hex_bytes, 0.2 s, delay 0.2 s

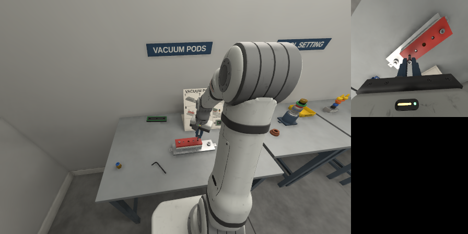R 138 569 473, 0 100 0, -89 0 46, 11. Base. Camera 691, 0 67 75, 100 0 0

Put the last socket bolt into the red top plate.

8087FC831800800800FFF800800800
